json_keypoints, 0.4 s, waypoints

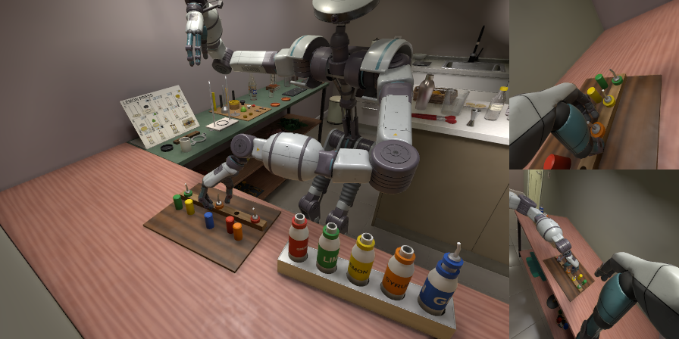R 539 -363 516, 0 0 -100, 74 68 0, 119, tips 21 -14 152, 30 130 154, 6 130 155. L 732 -40 61, 0 0 -100, -90 43 0, 43, tips 21 -26 153, 33 -90 154, 9 -90 154. Base. Camera 1130 661 677, -55 -66 -52, -75 66 -4
{"right": {"points": [538.5, -363.1, 636.1, 487.3, -410.1, 516.1, 589.8, -316.2, 516.1], "thumb": [21.3, -13.6, 151.9], "index": [29.9, 129.6, 153.6], "middle": [5.8, 130.3, 154.5]}, "left": {"points": [732.5, -40.0, 180.7, 703.6, -26.5, 60.7, 760.7, -54.0, 60.6], "thumb": [21.3, -26.3, 153.3], "index": [33.3, -89.8, 154.5], "middle": [8.8, -90.3, 154.4]}, "base": [0.0, 0.0, 0.000]}

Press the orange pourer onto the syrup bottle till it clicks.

{"right": {"points": [538.5, -363.6, 636.1, 487.3, -410.5, 516.1, 589.7, -316.6, 516.1], "thumb": [21.2, -13.5, 151.9], "index": [30.0, 129.5, 153.6]}, "left": {"points": [732.4, -39.9, 171.6, 703.6, -26.5, 51.7, 760.7, -54.0, 51.6], "thumb": [21.6, -26.2, 153.6], "middle": [8.8, -90.2, 154.4]}, "base": [0.2, 0.0, 0.000]}
